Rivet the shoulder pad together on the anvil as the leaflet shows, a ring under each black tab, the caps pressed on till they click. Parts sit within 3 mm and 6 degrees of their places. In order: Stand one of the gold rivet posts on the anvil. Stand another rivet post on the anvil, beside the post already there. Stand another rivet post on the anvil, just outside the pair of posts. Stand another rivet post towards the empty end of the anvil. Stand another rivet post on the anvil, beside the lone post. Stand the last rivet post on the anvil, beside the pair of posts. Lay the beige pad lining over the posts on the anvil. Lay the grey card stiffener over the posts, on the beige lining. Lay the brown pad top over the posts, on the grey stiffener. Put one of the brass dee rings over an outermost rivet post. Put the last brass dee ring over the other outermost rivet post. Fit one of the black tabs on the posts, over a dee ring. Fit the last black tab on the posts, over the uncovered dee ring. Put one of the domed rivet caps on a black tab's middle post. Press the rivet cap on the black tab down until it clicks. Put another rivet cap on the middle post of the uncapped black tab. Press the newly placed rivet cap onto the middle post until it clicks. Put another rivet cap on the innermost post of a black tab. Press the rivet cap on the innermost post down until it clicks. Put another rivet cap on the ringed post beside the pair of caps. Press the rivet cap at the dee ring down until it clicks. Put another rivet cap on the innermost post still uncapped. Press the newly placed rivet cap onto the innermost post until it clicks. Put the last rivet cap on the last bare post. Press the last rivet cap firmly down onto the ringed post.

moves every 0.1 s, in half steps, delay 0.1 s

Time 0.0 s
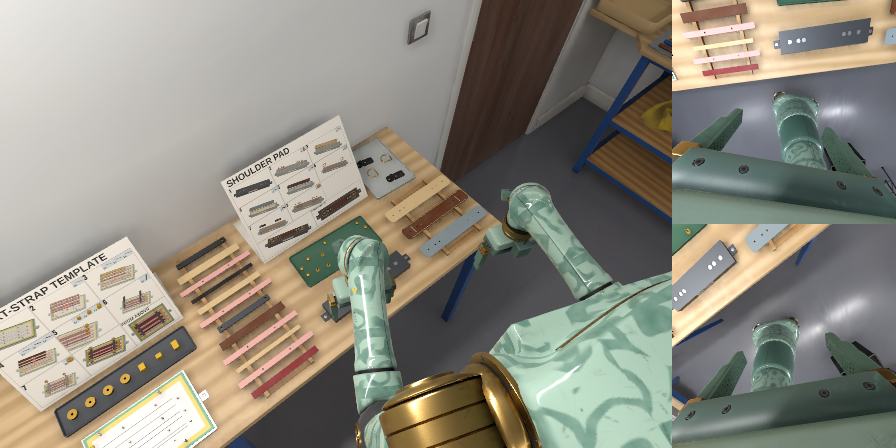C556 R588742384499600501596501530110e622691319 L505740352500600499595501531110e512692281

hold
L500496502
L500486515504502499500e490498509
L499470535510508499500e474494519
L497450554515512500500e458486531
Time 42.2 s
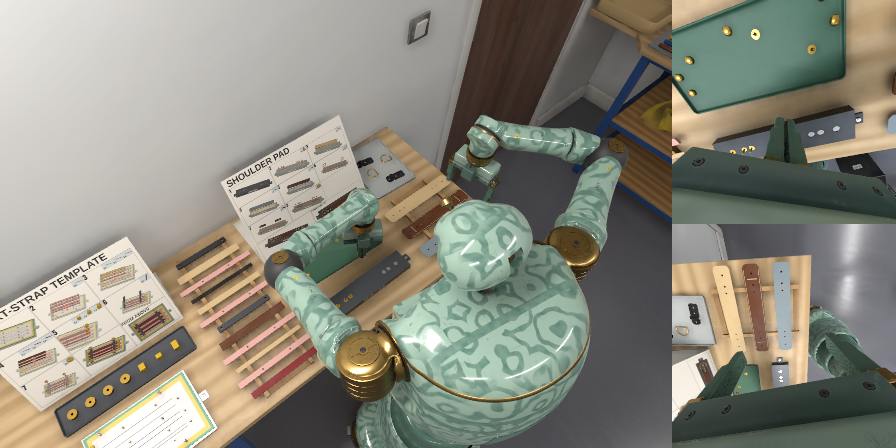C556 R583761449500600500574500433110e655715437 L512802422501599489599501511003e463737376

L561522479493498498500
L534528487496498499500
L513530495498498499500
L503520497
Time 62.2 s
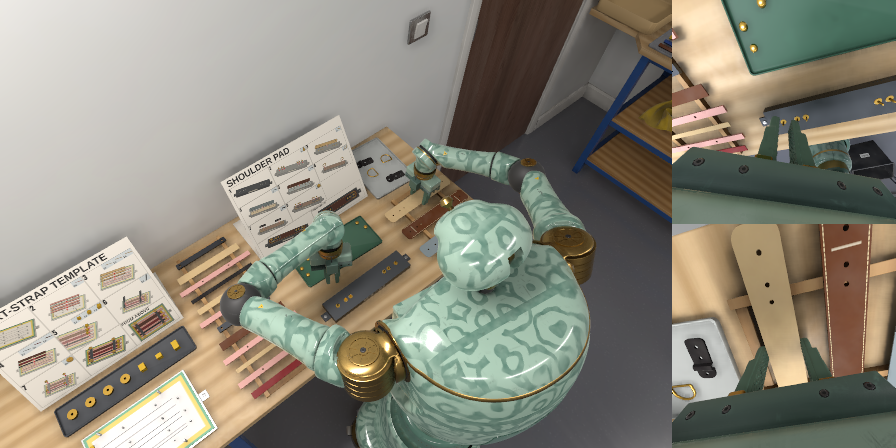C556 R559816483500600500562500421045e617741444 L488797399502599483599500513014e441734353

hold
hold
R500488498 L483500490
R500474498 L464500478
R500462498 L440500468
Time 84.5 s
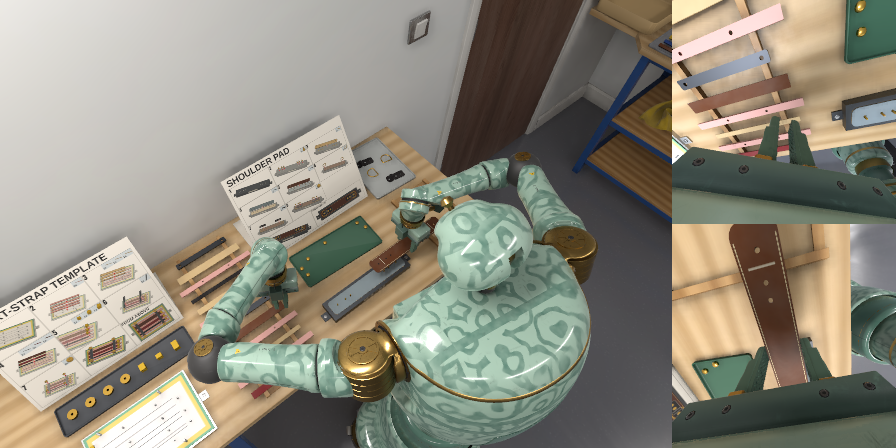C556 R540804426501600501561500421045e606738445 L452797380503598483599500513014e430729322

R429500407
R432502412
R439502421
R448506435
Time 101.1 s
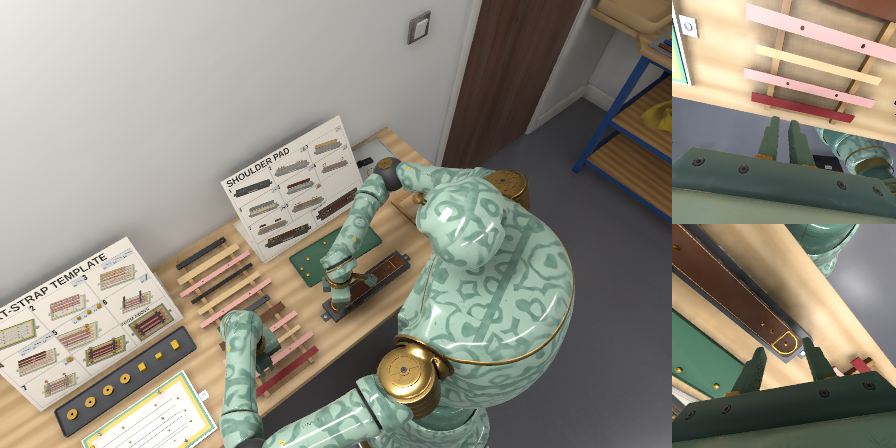C556 R493802387499600500506500400051e528742451 L446797336511598486579500562014e456730274

R502398500500534500500
R502384500500540498500
R500378500500542498500
R500378502500540498500e487440497
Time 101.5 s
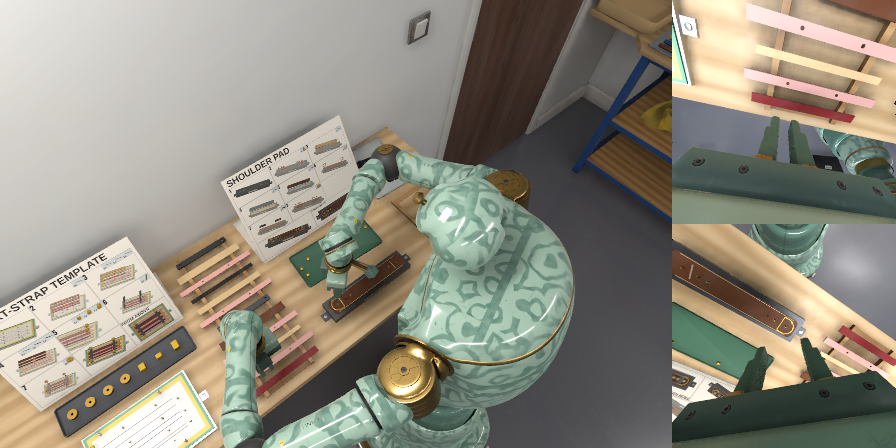C556 R493778387499600500478499402046e525730452 L446797336511598486579500562014e456730274

R505382513500540498500e495442505
R511390534500542498500e507442519
R517420568502542500500
R525452599502542500500
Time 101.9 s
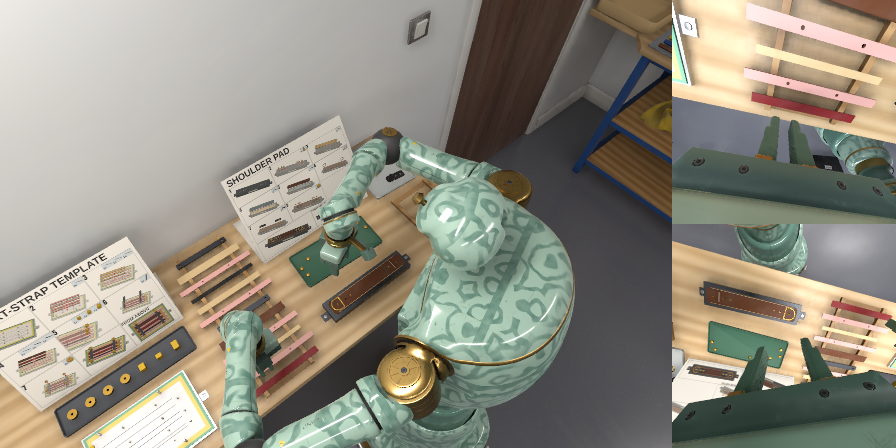C556 R495757392499600500454499411046e526721455 L446797336511598486579500562014e456730274

R529480616500542498500
R530494620500542498500
R530500620501542498500
R530500620502542500500
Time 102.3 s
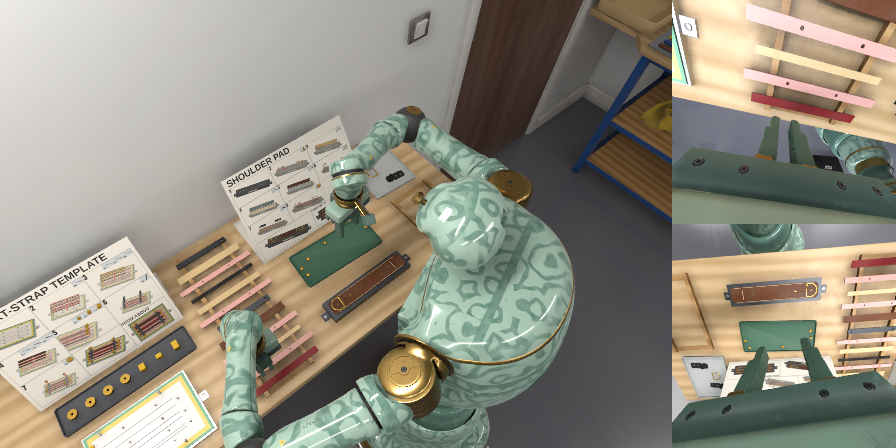C556 R500753416499600500429499430046e540718470 L446797336511598486579500562014e456730274

R530500620502540500500
R531500622500542500500e593506542
R531500622500542498500
R531502622501542498500
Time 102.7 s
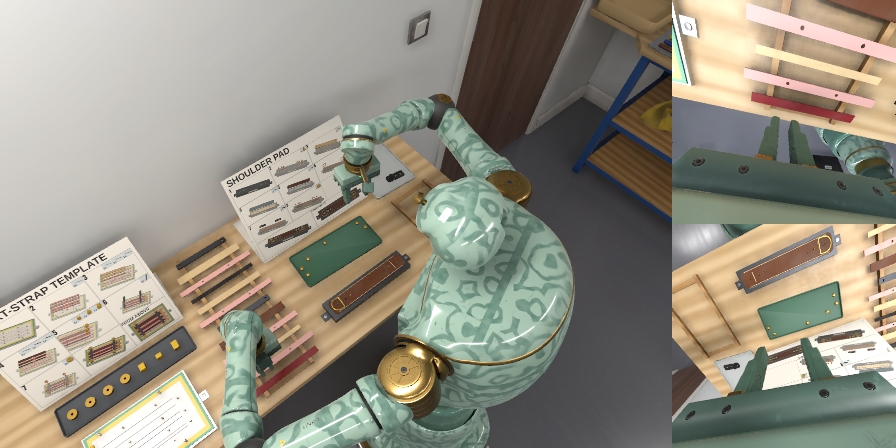C556 R507753445499600500409499458046e565719484 L446797336511598486579500562014e456730274

R530502620502542500500
R531502622502542500500
R531500622502542500500
R531500622502542500500
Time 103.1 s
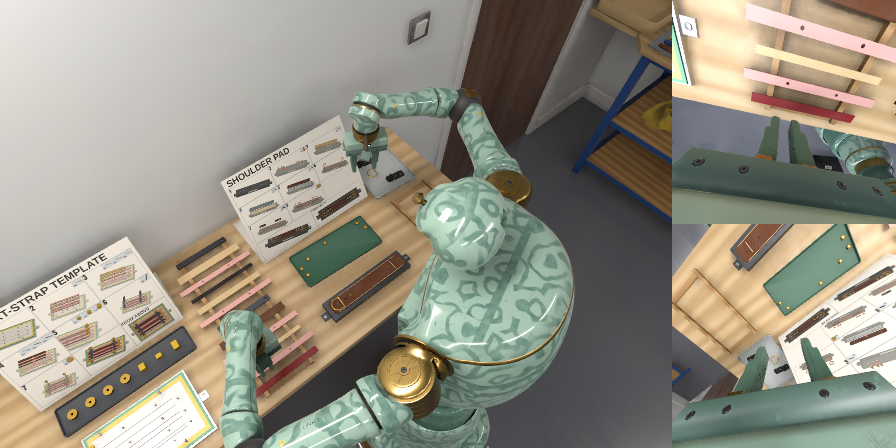C556 R513753470499600500401499487046e581718487 L446797336511598486579500562014e456730274

R531502622502542500500
R531502622502542500500
R533504622502540500500
R532512618502542500500
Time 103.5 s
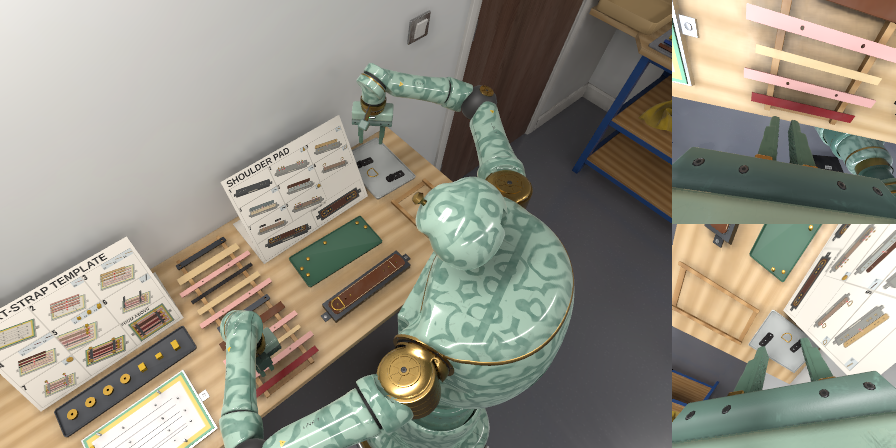C556 R519754496500600500402500518046e589717488 L446797336511598486579500562014e456730274

R526542603502542500500
R521574583502542500500
R515602550501542498500
R507616521502542500500
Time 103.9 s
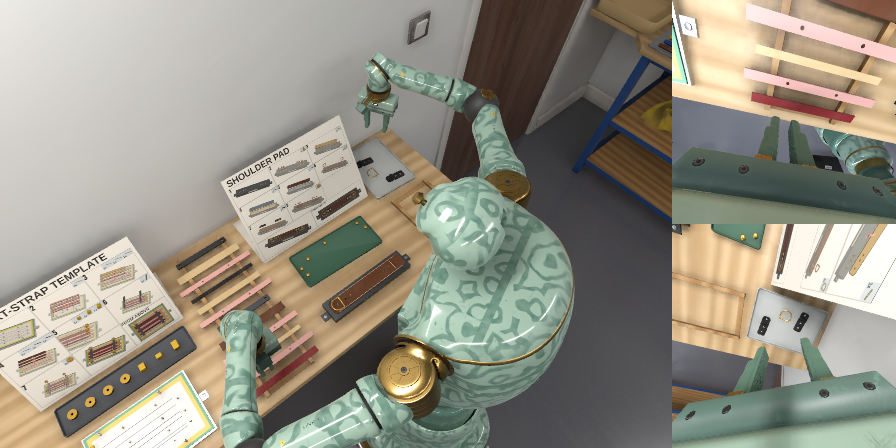C556 R523767513500600500412501547046e590722487 L446797336511598486579500562014e456730274

R503624505502542500500
R502624501502542500500
R502618501502540500500
R502610501502536501500
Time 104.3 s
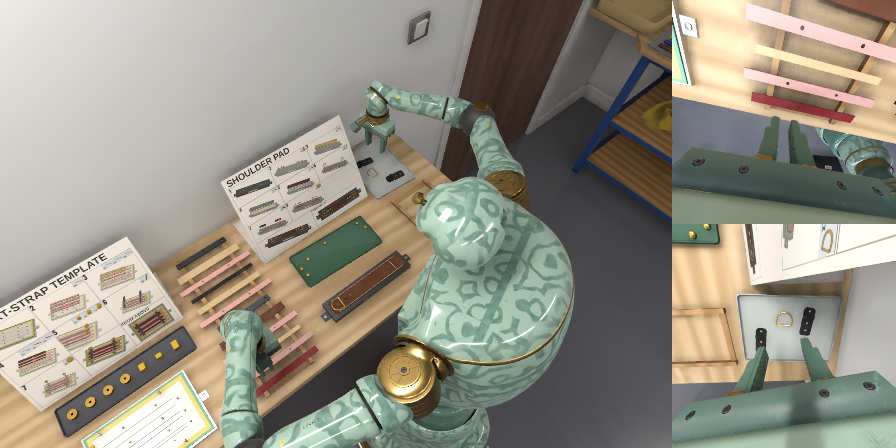C556 R523790513501600500427501569046e590731486 L446797336511598486579500562014e456730274

R502596500502532501500
R502580500500526500500
R502562500500518500500
R502544500500510500500
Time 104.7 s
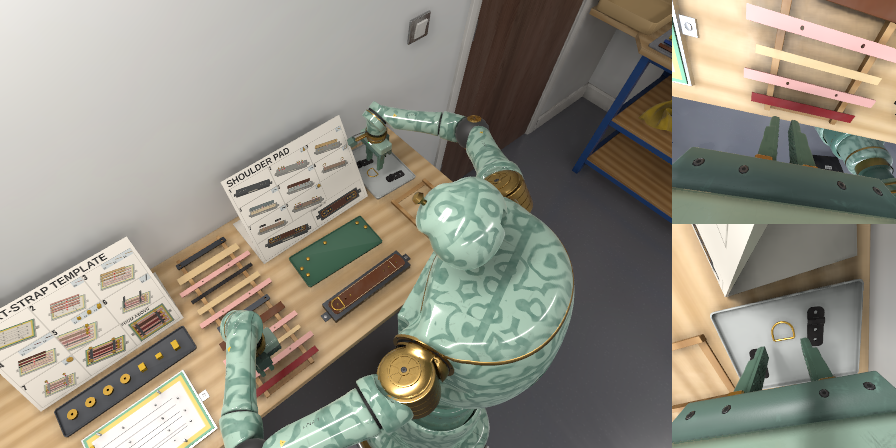C556 R523809514501600500444501583046e588740484 L446797336511598486579500562014e456730274

R501524498502504500500
hold
hold
hold
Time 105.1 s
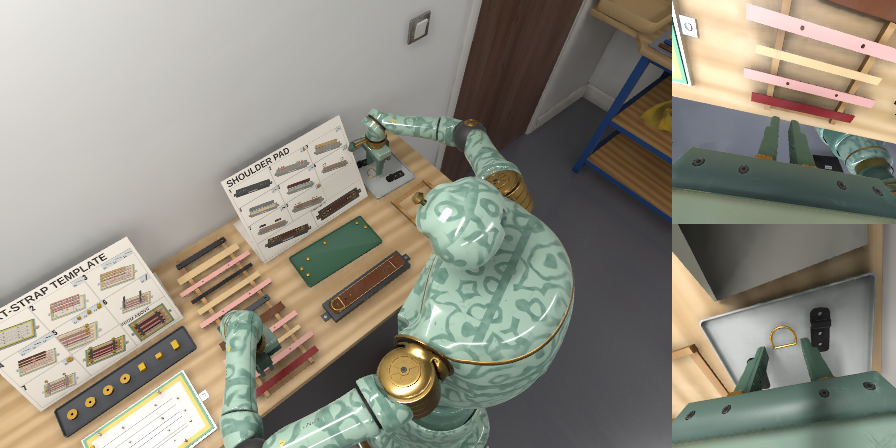C556 R523813513501600500446500584046e587743483 L446797336511598486579500562014e456730274

R495506497499490502500
R492514494499480502500
R494520493500484500500
R499520496
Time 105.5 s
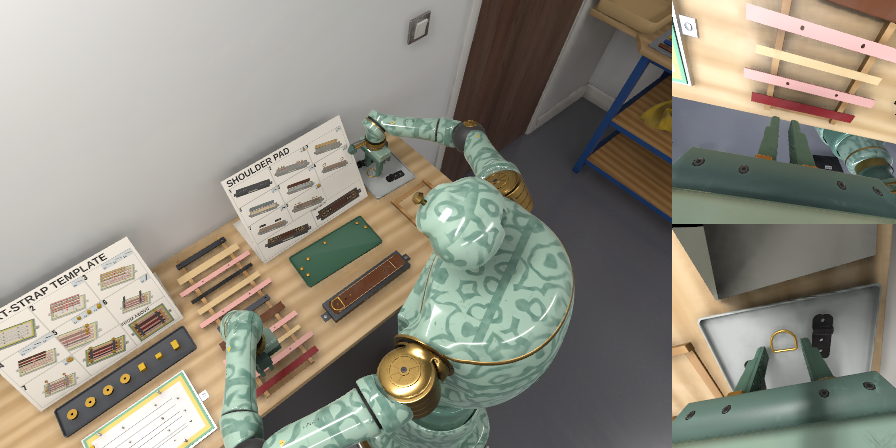C556 R522815513500600500439500579046e587744482 L446797336511598486579500562014e456730274

R500516500
R500510500
hold
hold
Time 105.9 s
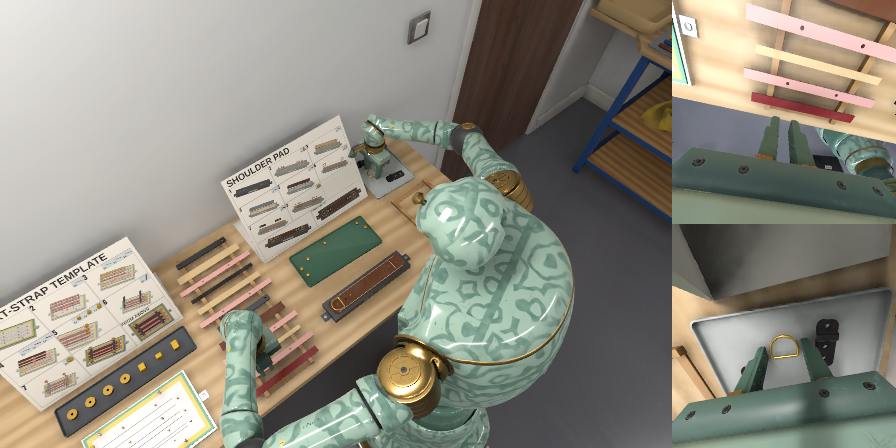C556 R522818512500600500438500579046e585745482 L446797336511598486579500562014e456730274

R500500500500500502460
R500500500500500502460
R502500500500500500490
R502500500500500500490
R500500500500500500490
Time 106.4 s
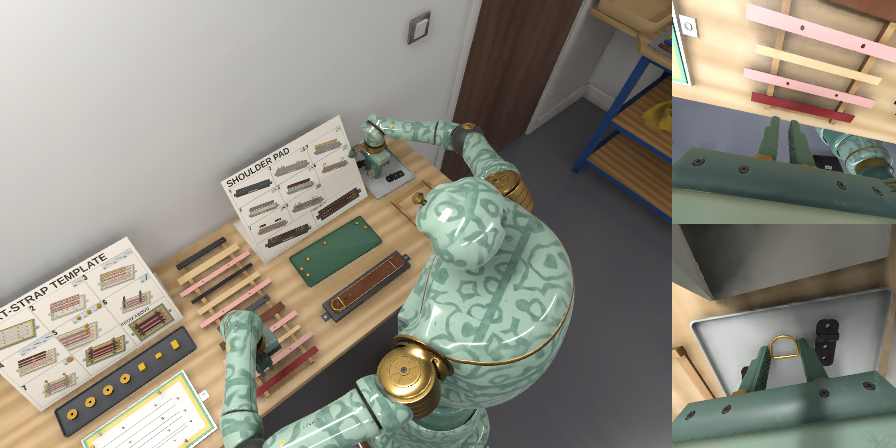C556 R522818512500600500438500579039e586745482 L446797336511598486579500562014e456730274

hold
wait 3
R502488500
R502476500500498500500
R500464500
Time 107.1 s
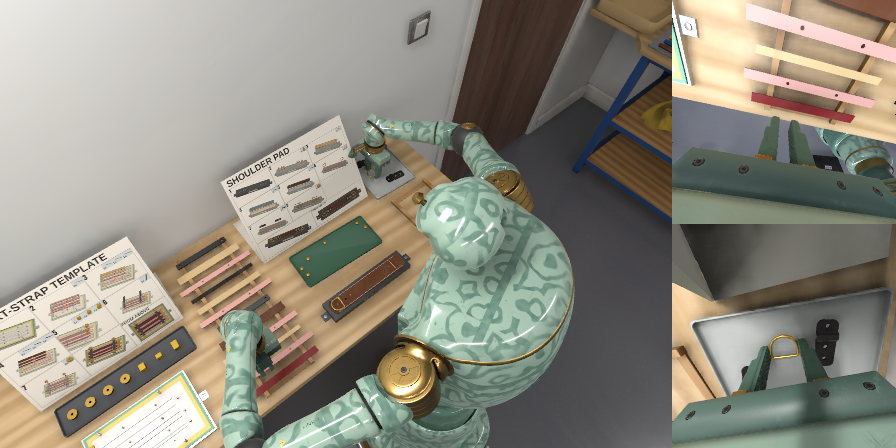C556 R522818512500600500438500579039e586745482 L446797336511598486579500562014e456730274

R500454498500496500500
R500438500500484500500
R500420500500472500500
R500400498498462500500
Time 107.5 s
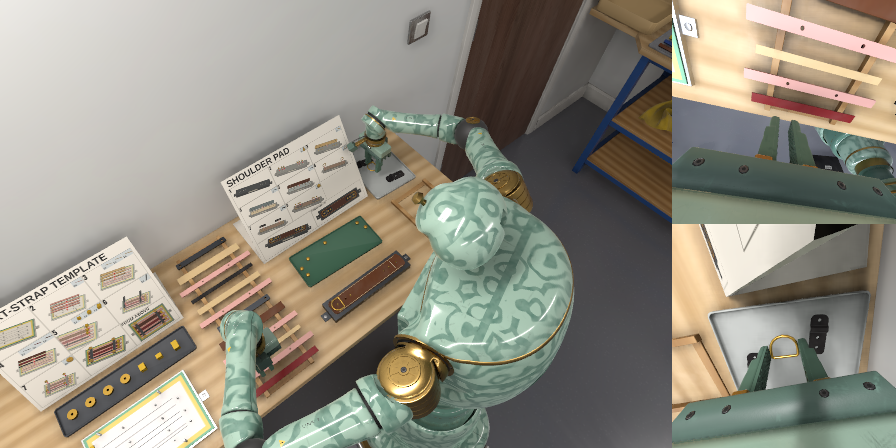C556 R522808512500600501434499575039e588740484 L446797336511598486579500562014e456730274

R501388498498456499500
R502382500500454498500
R500380498500454500500
R499380496498454500500
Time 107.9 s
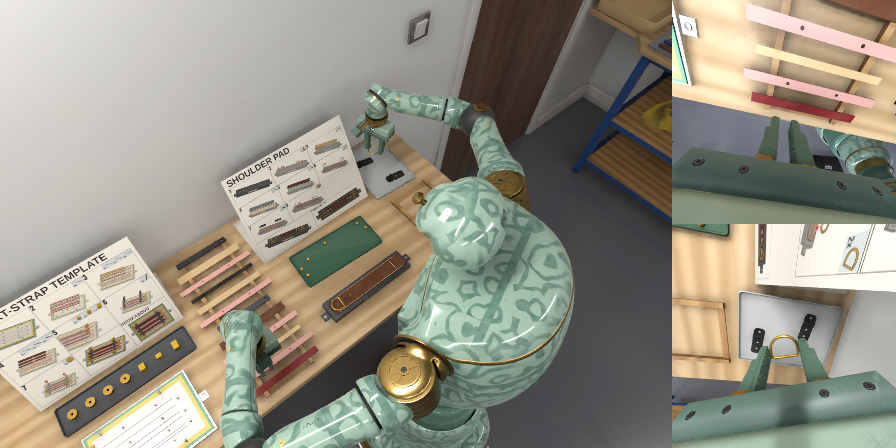C556 R522785512500600500414500551039e590730486 L446797336511598486579500562014e456730274

R501382489498452499500
R508396465500452498500
R513414437500454500500
R518446409500454500500
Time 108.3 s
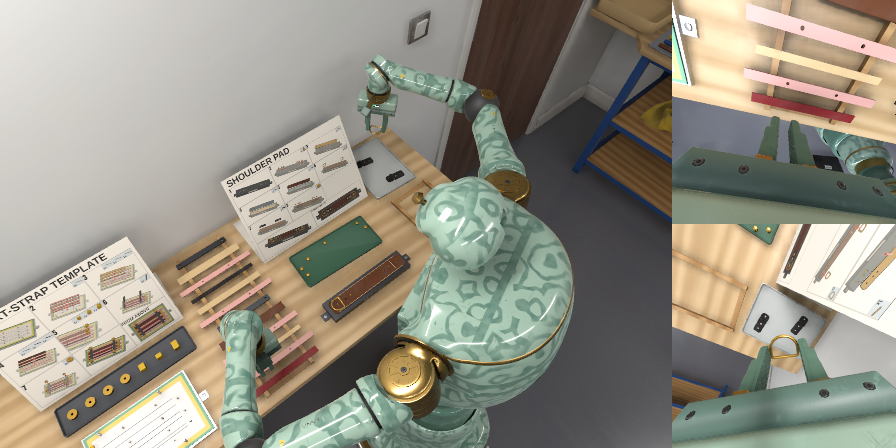C556 R522761509500600500402500519039e591719487 L446797336511598486579500562014e456730274

R520478392498452499500
R519514388498452499500
R518542399498452500500
R515574428498454500500
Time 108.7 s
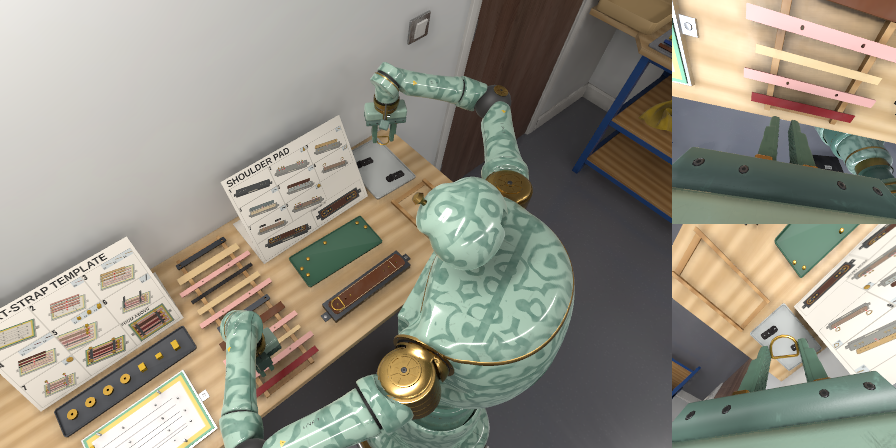C556 R527755488500600501401500484039e598717487 L446797336511598486579500562014e456730274

R508600459498454499500
R504614483498454499500
R500612494500456500500
R500600498500460502500
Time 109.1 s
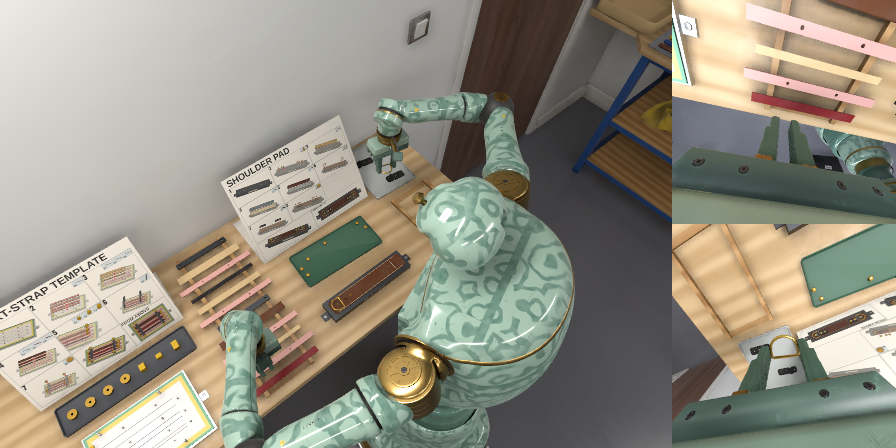C556 R529775478501600499412501452039e601723486 L446797336511598486579500562014e456730274

R502586500500466502500
R502568500500476502500
R500552500500484502500
R500528500
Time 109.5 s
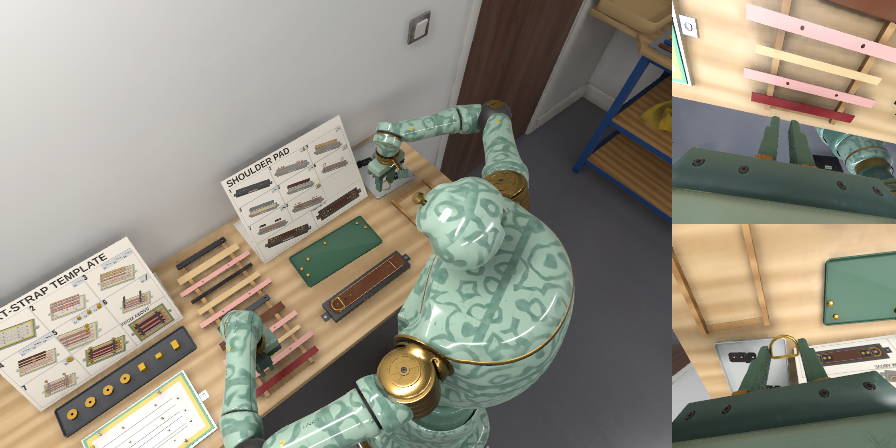C556 R529793478501600499427500432039e600729486 L446797336511598486579500562014e456730274

R500510500500496500500
hold
hold
B500499500
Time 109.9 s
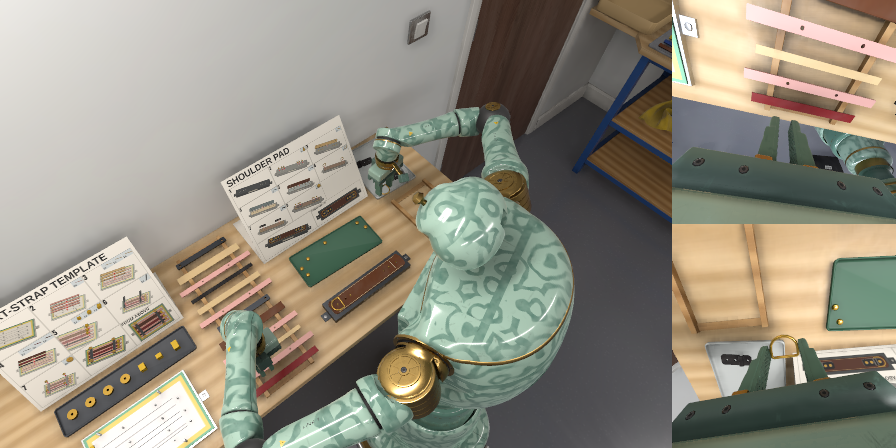C556 R529797478500600499430500429039e600730486 L446797336511598486579500562014e456730274

B498494496
R502498500 B493486487
B488477478
B485469471
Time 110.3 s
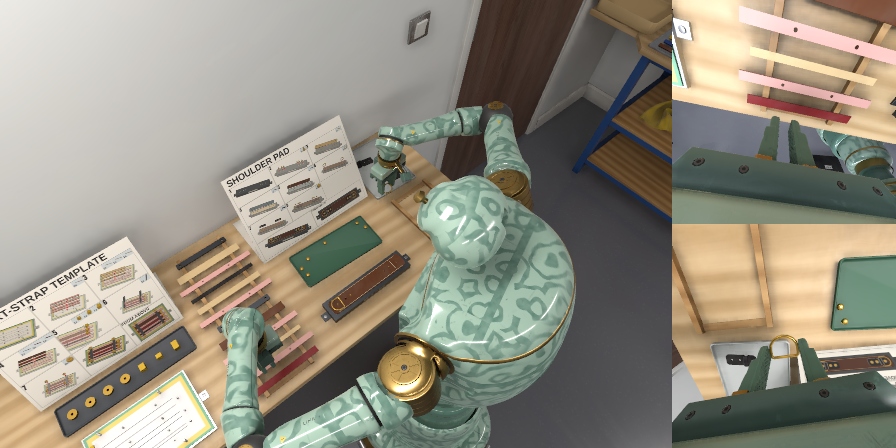C556 R535797481501600500428500430039e610730488 L448797341511598486580499560014e458730281

B483464467
B481463465
B482465467
B485469471
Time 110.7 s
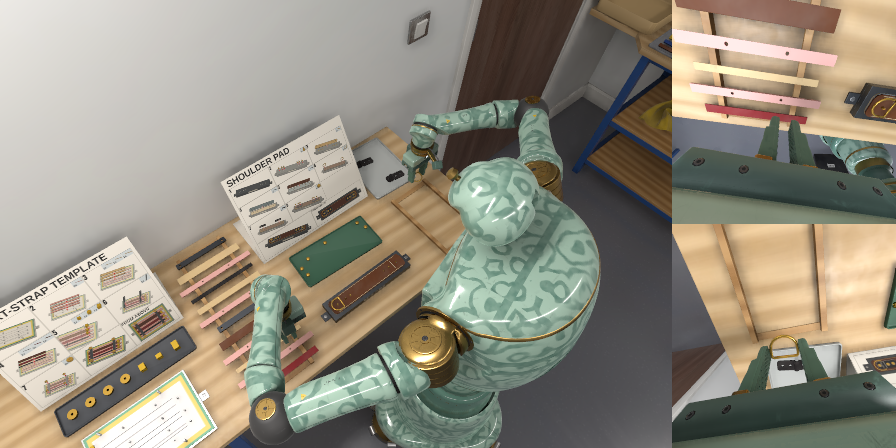C556 R563797493500600499422500438039e638730492 L463797362509598485586500552014e467730302

B488475478
B493484486
hold
hold
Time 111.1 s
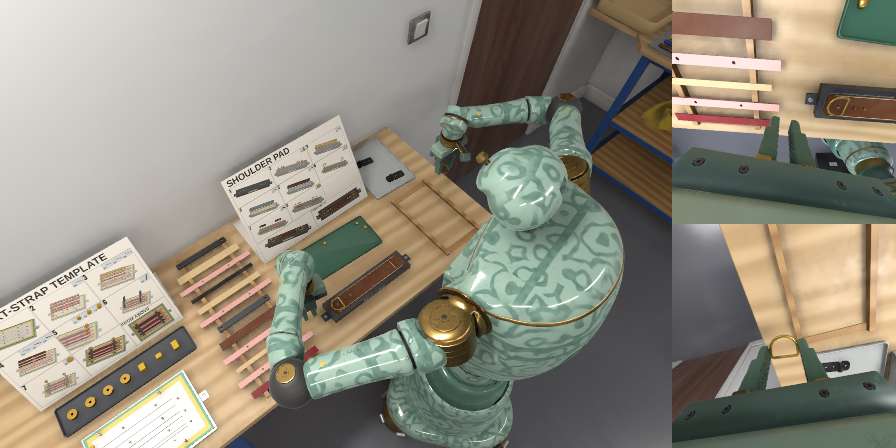C556 R579797498500600499418499442039e651730493 L473797373508598484588500547014e471730310

hold
hold
hold
hold
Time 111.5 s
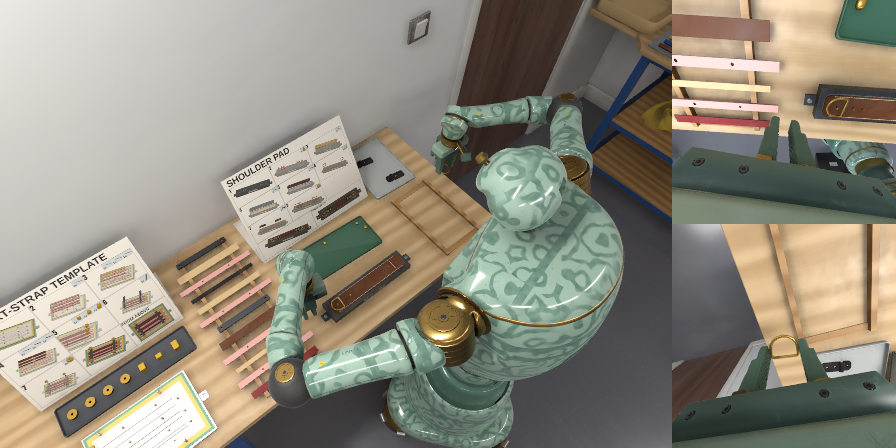C556 R579797498500600499418500442039e651730493 L472797373508598485588500547014e471730311

hold
hold
hold
R491500482500490500500
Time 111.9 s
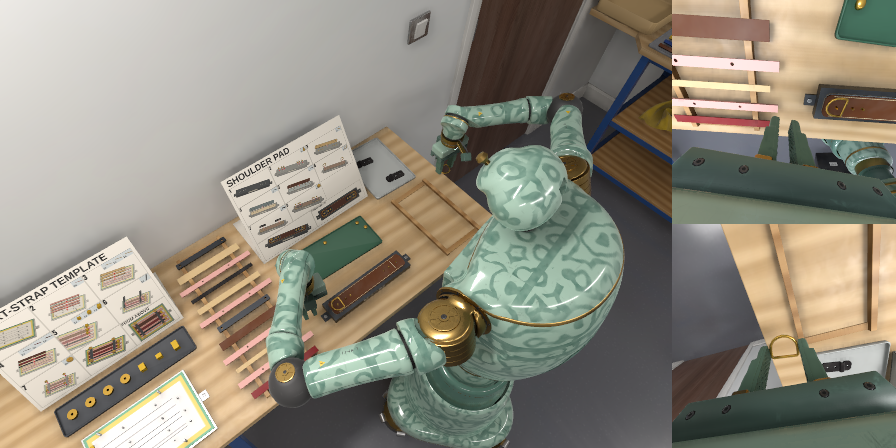C556 R579797498500600499418500442039e651730493 L472797373508598485588500547014e471730310

R478502462500478500500
R466504440500464500500
R456506424500454500500
R448508408500444500500
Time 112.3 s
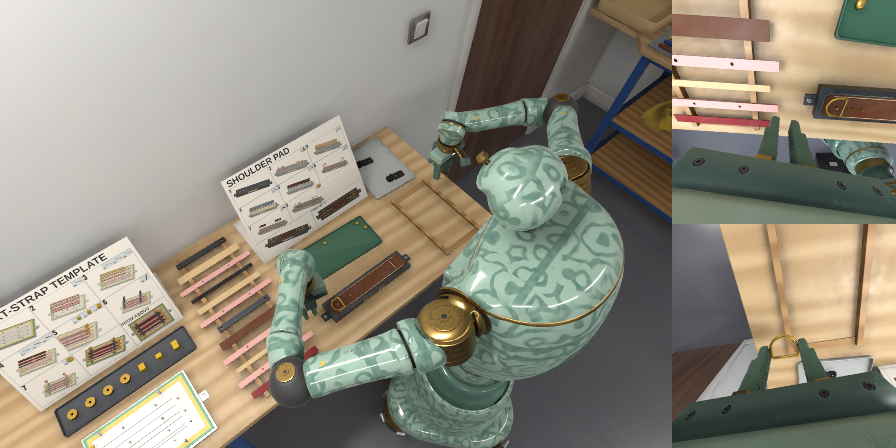C556 R575798491500600499428500431039e647732494 L472797373508598485588500547014e471730310

R443508395500438500500
R439508390498434500500
R437508390498434500500
R438508392498434500500
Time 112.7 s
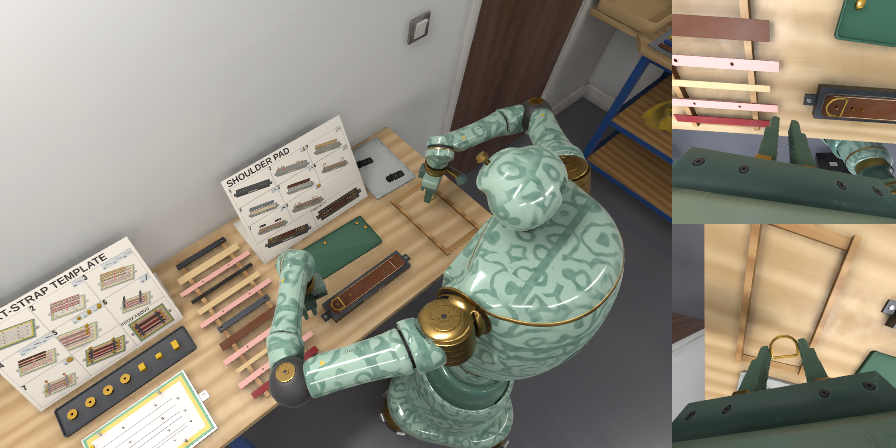C556 R563799469501600500465500406039e631736495 L472797373508598485588500547014e471730311

R440508391500434502500
R439508390500434502500
R440508391498436500500
R441508395498438500500
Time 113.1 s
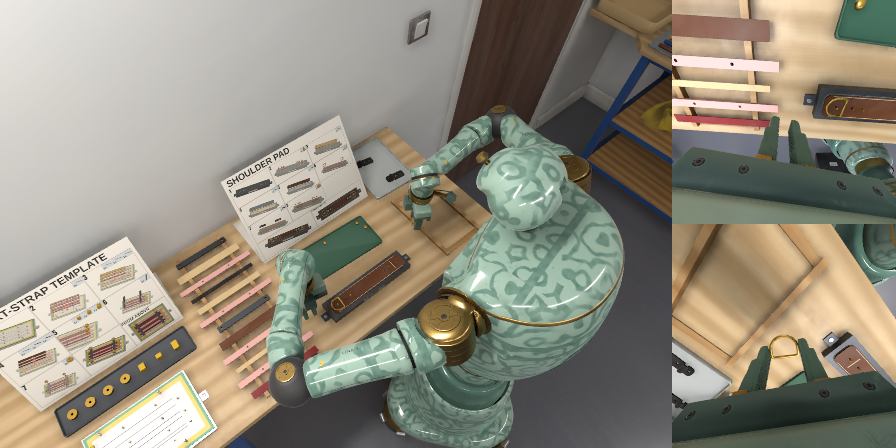C556 R550801446500600501514501401039e606740492 L472797373508598485588500547014e471730311

R444508403499442502500
R454512417499450502500
R465518435498458500500
R477524458498470500500
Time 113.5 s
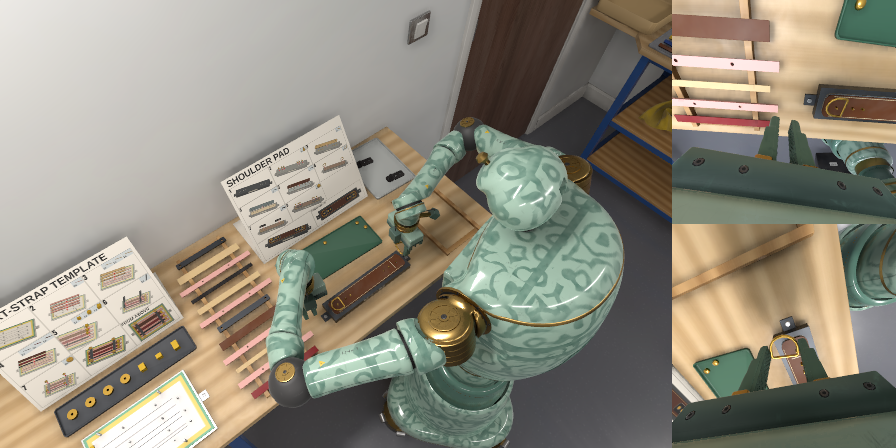C556 R538804424500600500557500418039e581741479 L472797373508598485588500547014e471730311

R489526480500484500500
R497518495500494502500
hold
hold
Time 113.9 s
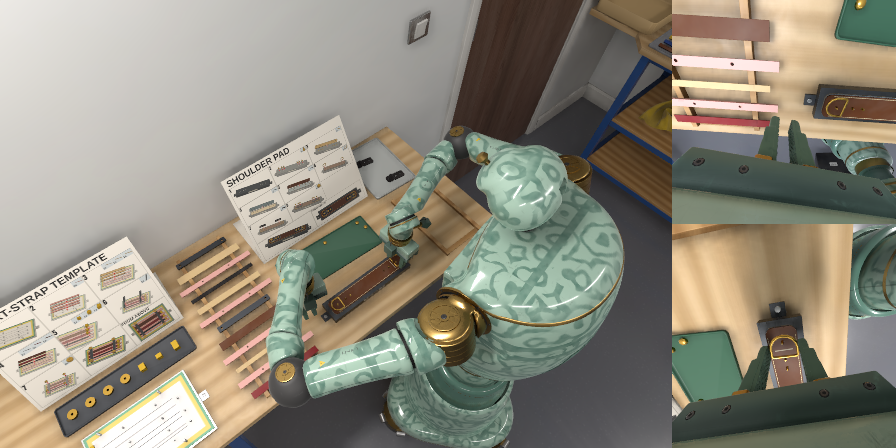C556 R536809420500600500566500425039e579742477 L472797373508598485588500547014e471730311

R502500500500500500500
R500502500
R500510502
R501520504
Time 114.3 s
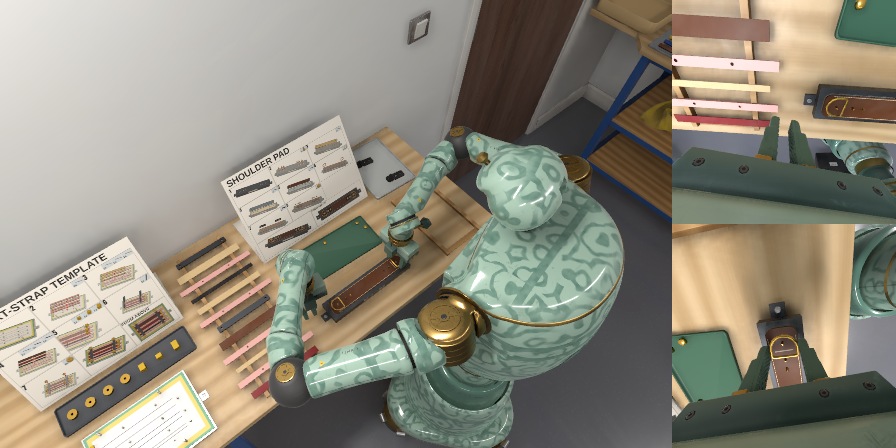C556 R536809420500600500567500425039e579743477 L472797373508598485588500547014e471730310

R500518502500498500500
R500510500500498500510
hold
hold
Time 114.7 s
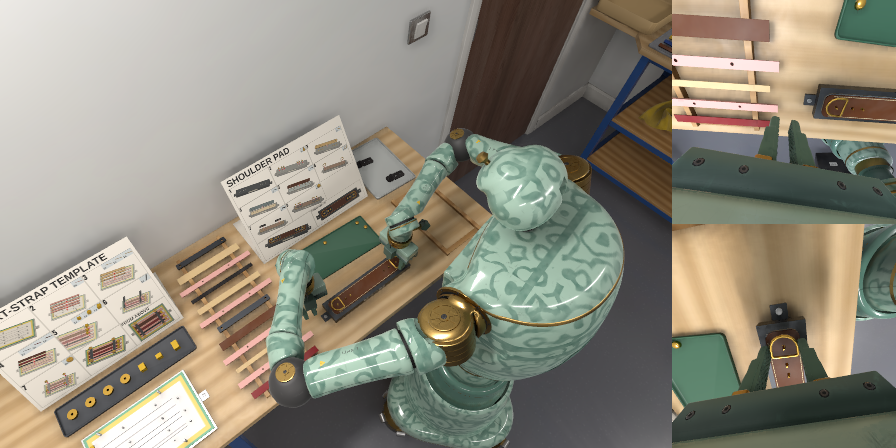C556 R535812420500600500567500426044e580744476 L472797373508598485588500547014e471730310

hold
hold
hold
R500488500
R500476502
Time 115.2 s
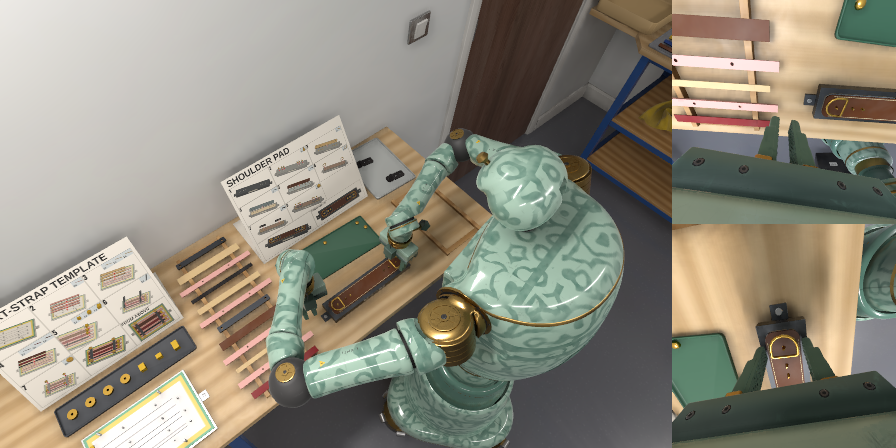C556 R536812420500600500567500426049e580744476 L472797373508598485588500547014e471730310

R501466506
R502462516500502500489
R505470544
R508480574500504500500
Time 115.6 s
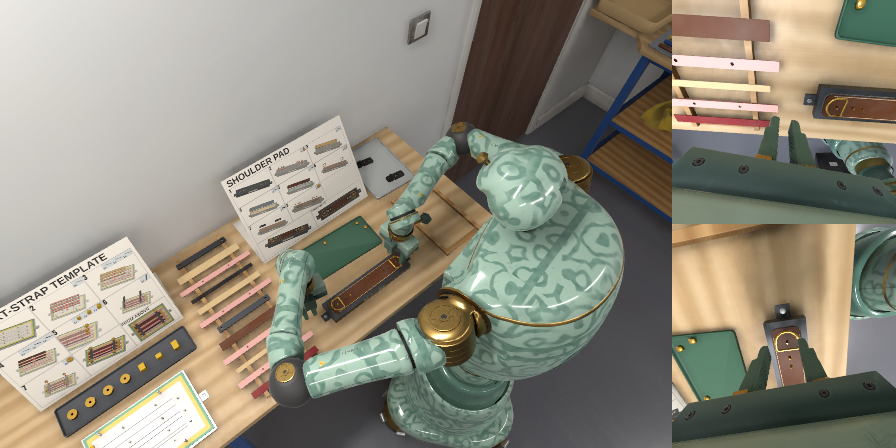C556 R536805423500600500567500425038e580740478 L472797373508598485588500547014e471730310

R510490598500508500500
R512496613500508500500
R513498618500508500500
R512498621500508500500
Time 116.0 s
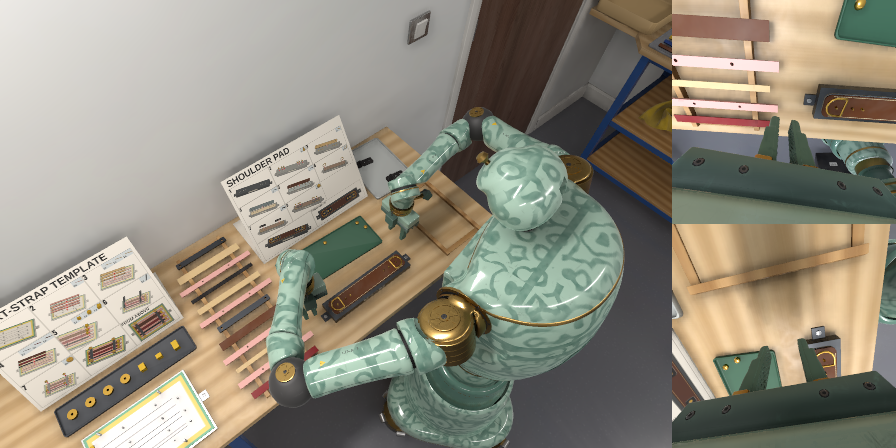C556 R538804444500600500563500422038e592736487 L472797373508598485588500547014e471730310

R512500621500508500500
R514500620500508500500
R514500620500506500500
R512498621502506500500
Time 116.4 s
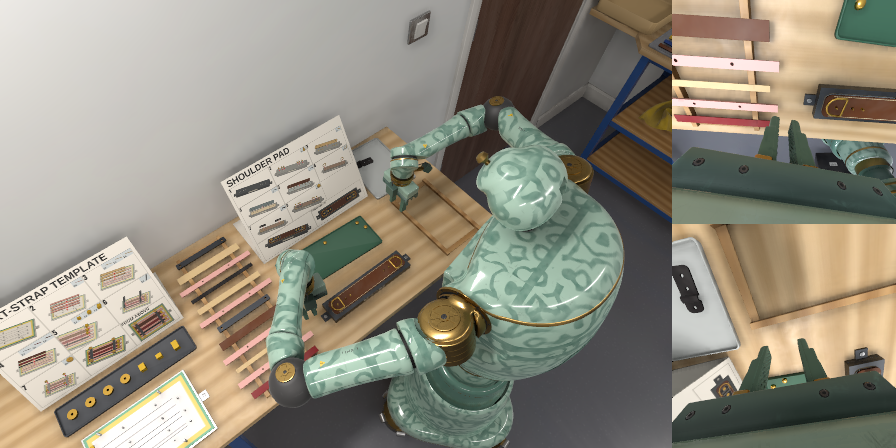C556 R540804473500600499558499419038e608731494 L472797373508598485588500547014e471730310

R512498621502508500500
R513500618502508500500
R512504613500508500500
R511508602500508502500
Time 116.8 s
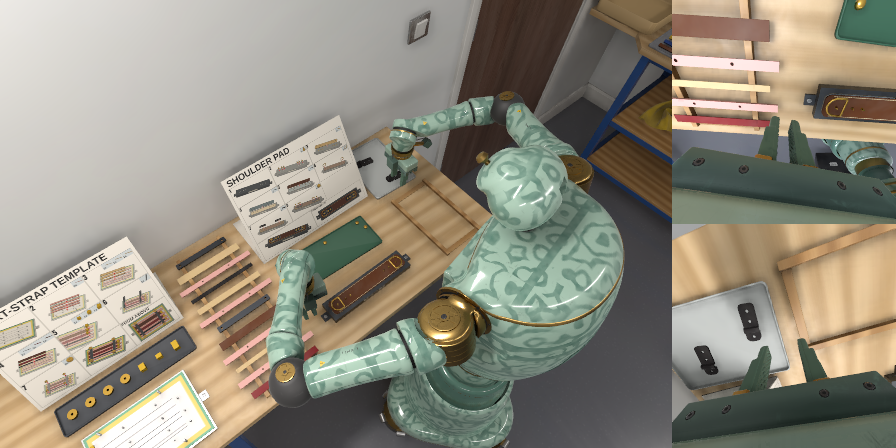C556 R542804496501600499554499416038e612729496 L472797373508598485588500547014e471730310

R510524580502506501500
R505538554502504500500
R502540526
R500534508
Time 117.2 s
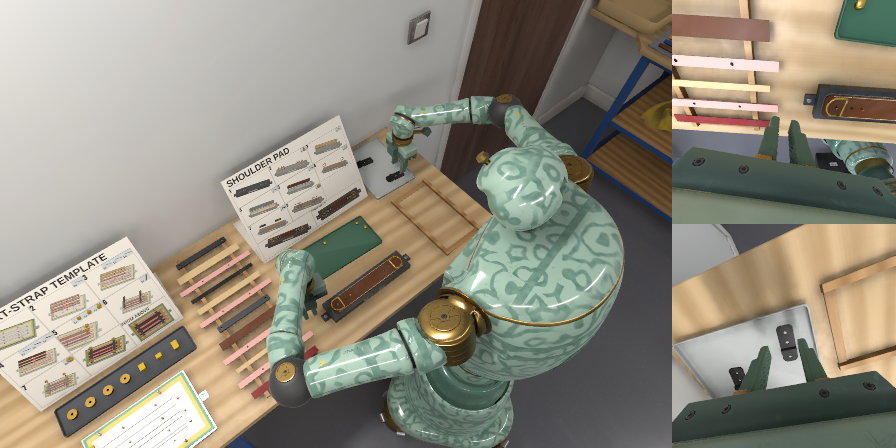C556 R544811512501600499551499414038e610733495 L472797373508598485588500547014e471730310

R500520500502502501500
hold
hold
R501500498
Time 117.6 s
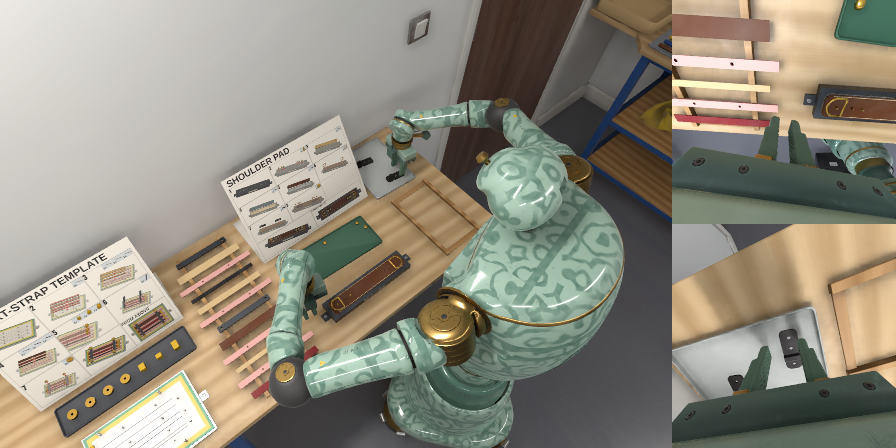C556 R544813512500600500550500413038e610734494 L472797373508598485588500547014e471730310

R501502496
R497508486
R493514479
R494520485
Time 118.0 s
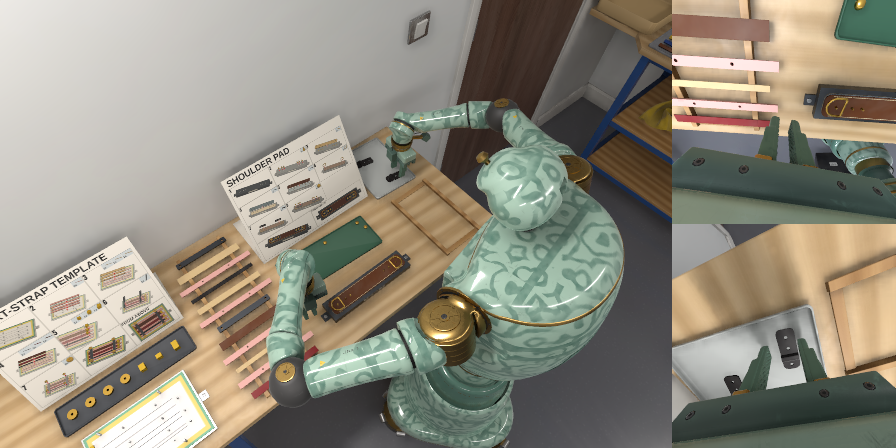C556 R543815509500600500550500413038e610735494 L472797373508598485588500547014e471730310

R499520494
R502516500
R502510500
hold
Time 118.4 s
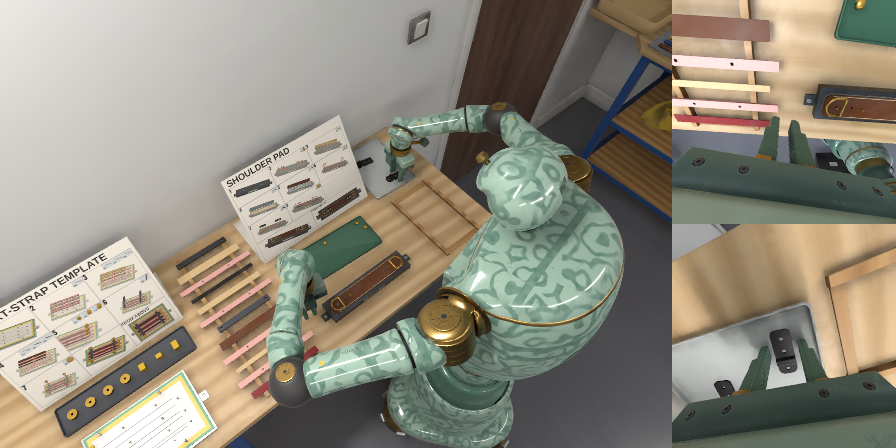C556 R543818509500600500550500413038e609737493 L472797373508598485588500547014e471730310

hold
R500504500500500500462
hold
hold
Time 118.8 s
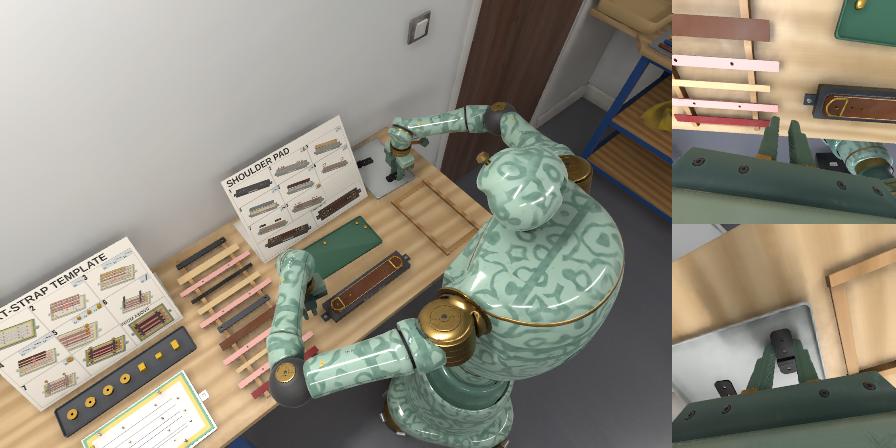C556 R543818509500600500550500413026e609737493 L472797373508598485588500547014e471730311

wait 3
R501492498
R501480498
R500464500500502500500
R501458498500506500500
